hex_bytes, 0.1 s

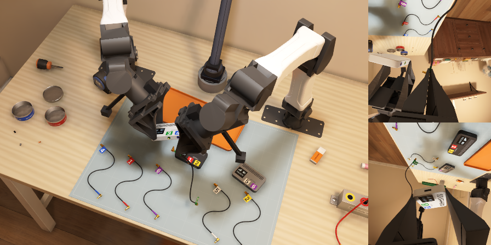R -63 870 574, 67 64 -39, 21 34 92, 57. L 3 824 483, -79 62 4, -24 -25 -94, 3. Camera 1070, 1 82 57, 100 -1 0

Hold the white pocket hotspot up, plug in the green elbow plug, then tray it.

8017F68008008008005E07E17FC8067FC7F181DFFF
